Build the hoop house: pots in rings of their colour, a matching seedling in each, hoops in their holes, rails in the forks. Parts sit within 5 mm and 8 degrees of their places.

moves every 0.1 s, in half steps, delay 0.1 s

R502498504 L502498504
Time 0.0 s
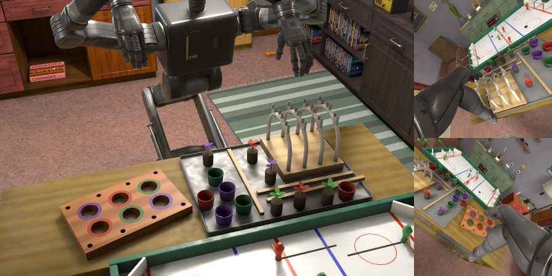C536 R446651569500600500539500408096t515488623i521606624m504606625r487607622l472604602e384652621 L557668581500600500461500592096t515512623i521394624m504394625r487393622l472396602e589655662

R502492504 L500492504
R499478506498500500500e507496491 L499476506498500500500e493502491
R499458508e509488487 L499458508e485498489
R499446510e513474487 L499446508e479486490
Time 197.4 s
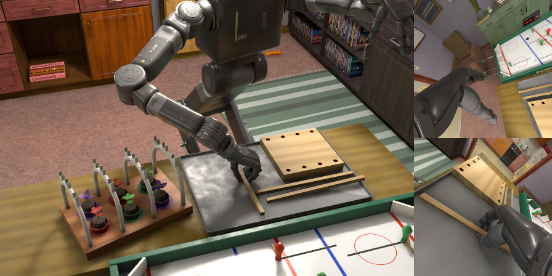C536 R523740535500600500596500527011t515533624i524559626m507560625r490540566l478539560e440676570 L618638551500600500450500587096t515512623i521394624m504394625r487393622l472396602e626639629

Rl501501497
Rt501510497i499493498m500495498r500500497
R500488504l501500497
R500472504r500500497l500500498
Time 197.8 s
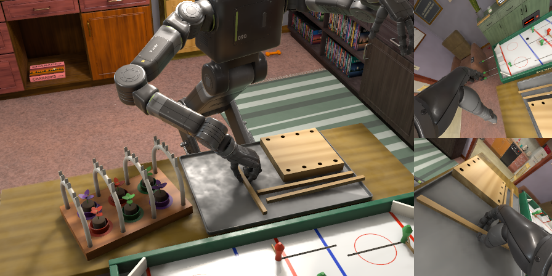C536 R523740535500600500596500527009t515535624i524558625m506559624r491540563l479540557e440676570 L618638551500600500450500587096t515512623i521394624m504394625r487393622l472396602e626639629

R498450500500502500500r499500497l500500498e492476497
R494430497500504500500l500500498
R485414493500508500500r500501497l500501498
R471404485500514500500
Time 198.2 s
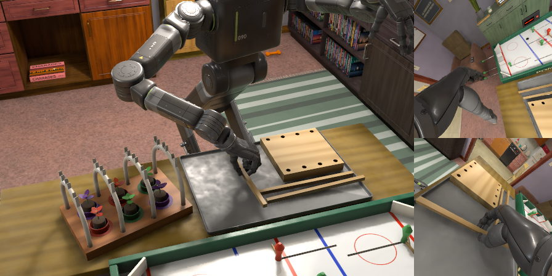C536 R522731535500600500597500526008t515535624i524557626m506559624r490540559l479540554e438672570 L618638551500600501450500587096t515512623i521394624m504394625r487393622l472396602e626639629

R454404478500520500500
R442412471500526500500m500496499r499501499l500501498
R433422466502532500500
R427430461502534500500
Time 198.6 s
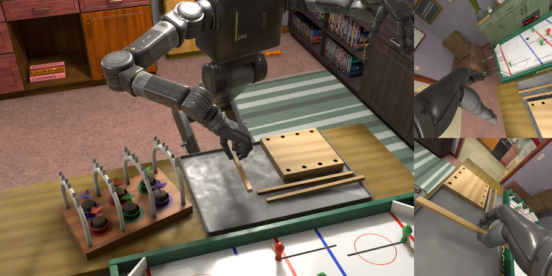C536 R514713530500600500599500512008t515535624i524557626m506559625r490541557l479541552e431665573 L618638551500600500450500587096t515512623i521394624m504394625r487393622l472396602e626639629

R421438459500536500500r500501499
R421446461500536502500
R421450459500538502500
R423456461500536500500
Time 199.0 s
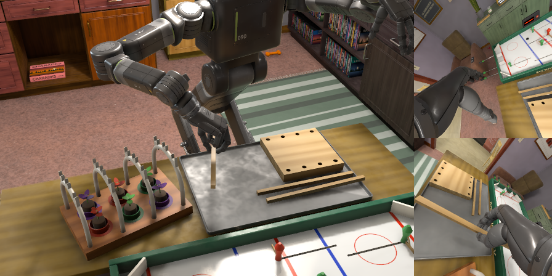C536 R498700522500600500599500487008t515535624i524557626m506559625r490542556l478541551e423659579 L618638551500600500450500587096t515512623i521394624m504394625r487393622l472396602e626639629

R421460459500536500500
R419464459500536502500
R421470459498538502500
R423474459498538500500
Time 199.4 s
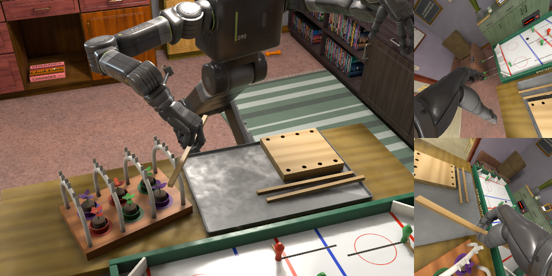C536 R482692513500600501592500462008t515535624i524557626m507559625r490542556l478541551e418656584 L618638551500600500450500587096t515512623i521394624m504394625r487393622l472396602e626639630

R423478461500536500500
R421482461500536500500
R421488459500536502500
R421494459500536502500
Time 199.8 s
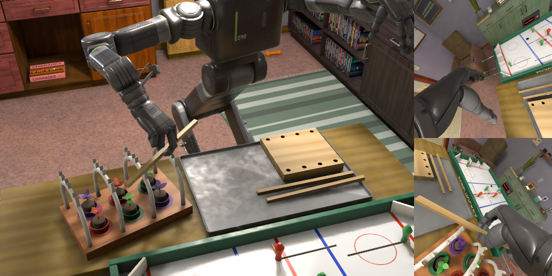C536 R467688505500600501581500442008t515535624i524557626m507559625r490542556l478541551e416655586 L618638551500600500450500587096t515512623i521394624m504394625r487393622l472396602e626639630

R423498461498536502500
R427506463498534500500
R442514471498528500500
R462524480500520500500
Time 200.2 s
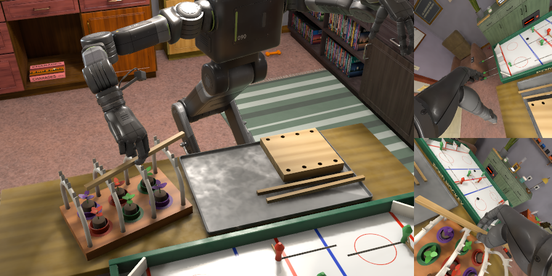C536 R449688495500600500561500421008t515535624i524557626m507559625r490542556l478541551e416655587 L618638551500600500450500587096t515512623i521394624m504394625r487393622l472396602e626639630

R481522490500510502500
hold
hold
hold
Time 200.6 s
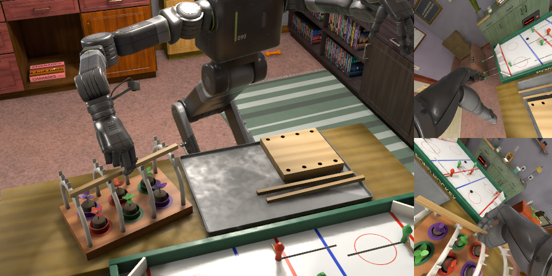C536 R443693492500600500554500416008t515535624i524557626m507559625r490542556l478541551e416655586 L618638551500600501450500587096t515512623i521394624m504394625r487393622l472396602e627639630

hold
R500500504498504500500
R500502502498508500500
R500504504498510500500
